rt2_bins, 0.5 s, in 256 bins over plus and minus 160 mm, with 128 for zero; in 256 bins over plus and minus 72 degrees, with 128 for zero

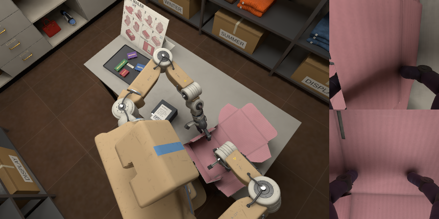R 351 -54 18, 14 0 -99, -4 100 0, 75, tips 0 -49 146, 0 43 145. L 331 95 84, 1 -51 -86, -3 86 -51, 46, tips 0 30 129, 0 -32 131. Base. Camera 85 -104 1125, 11 40 -91, 88 -46 -9

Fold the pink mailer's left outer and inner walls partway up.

0 128 129 128 128 128 128 105 128 128 128 128 128 128 125 200 166 131 128 128 154 128 128 128 128 128 128 128 128 128
